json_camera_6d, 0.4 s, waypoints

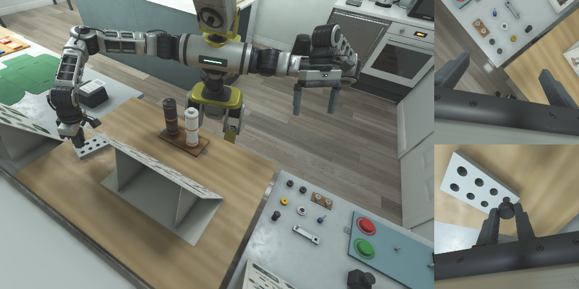R -520 -10 784, -25 65 72, 6 75 -66, 24. L 306 -107 653, 1 93 35, -98 7 -16, 110. Base. Camera 704, 7 -65 -75
{"right": {"position": [-0.520, -0.010, 0.784], "rotation": [0.967, 0.123, 0.223, 0.056, 0.752, -0.657], "gripper": 0.024}, "left": {"position": [0.306, -0.107, 0.653], "rotation": [0.175, 0.347, -0.921, -0.985, 0.072, -0.159], "gripper": 0.110}, "base": [0.000, 0.000, 0.000]}

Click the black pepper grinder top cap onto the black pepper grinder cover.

{"right": {"position": [-0.398, -0.115, 0.796], "rotation": [0.953, 0.025, 0.301, 0.182, 0.748, -0.638], "gripper": 0.017}, "left": {"position": [0.306, -0.107, 0.654], "rotation": [0.175, 0.347, -0.921, -0.985, 0.072, -0.160], "gripper": 0.110}, "base": [0.000, 0.000, 0.000]}
